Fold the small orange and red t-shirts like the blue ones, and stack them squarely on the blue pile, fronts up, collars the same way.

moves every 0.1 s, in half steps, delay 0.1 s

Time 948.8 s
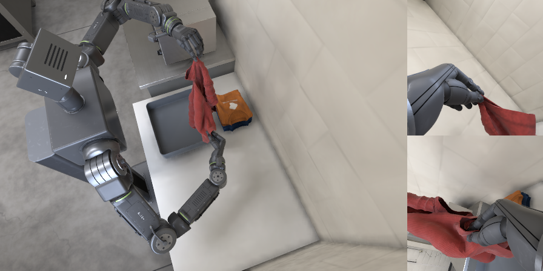C567 R497717346439485578572531563000t511533605i518541605m502540606r490538602l477540592e453713246 L487645384551564442458577549000t514462605i519455606m502461606r490462602l477460591e400658463

hold
hold
hold
Re497508505
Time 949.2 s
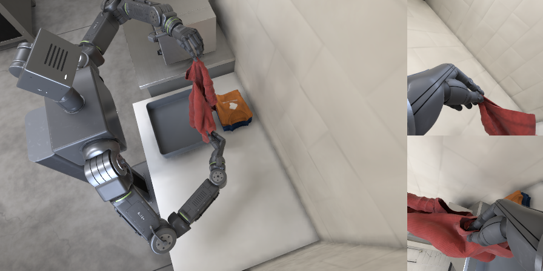C567 R497717346439485578572531563000t511533605i518541605m502540606r490538602l477540592e453713246 L487645384551564442458577549000t514462605i519455606m502461606r490462602l477460591e400658462

Re486524517
Re474540529
R498498500500502498500e466548537
R499496496499504496500e468540529
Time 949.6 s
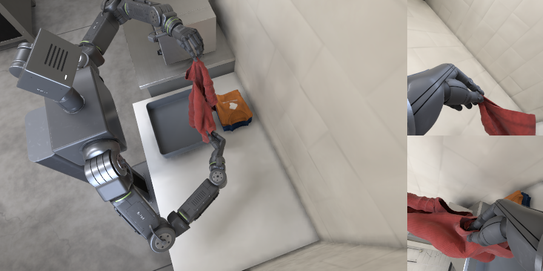C567 R497717346439485578572530563000t511533605i518541605m502540606r490538602l477540592e451716247 L487645383551564442458577549000t514462605i519455606m502461606r490462602l477460591e400658462

R500492490497508489500e471526516 L496498499500498500500
R502486482496514483500 L499498498500496502500
R506482475496518476500 L499498498500494502500
R507478471494520474500 L501498496502494500500
